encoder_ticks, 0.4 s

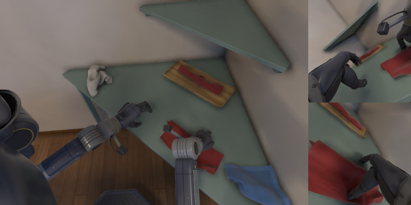R joints 37 26 -73 99 -1 -77 43, 501 -102 15, 4 0 -100, 100 -6 4, 96, tips 16 -17 121, 24 106 124, 7 106 125, -10 41 66, -21 39 60. L joints 1 -27 -20 128 -30 -32 22, 422 120 113, 58 -3 -82, -82 3 -58, 54, tips 15 -12 124, 23 -82 125, 6 -81 125, -10 -40 66, -22 -39 59. Torso joints 553. Base. Camera 163 -210 776, 41 42 -81, 67 -74 -5
2474,2342,1223,3173,2034,1175,2543,96,16,-17,121,24,106,124,7,106,125,-10,41,66,-21,39,60,2063,1746,1824,3502,1701,1680,2301,54,15,-12,124,23,-82,125,6,-81,125,-10,-40,66,-22,-39,59,553,0,0,2048

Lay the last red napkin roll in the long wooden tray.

2487,2327,1214,3188,2023,1170,2537,96,15,-13,123,24,106,124,7,106,125,-10,41,66,-20,40,60,2063,1745,1824,3502,1702,1680,2301,55,15,-12,124,23,-82,125,6,-82,125,-10,-40,66,-21,-39,59,553,0,0,2048
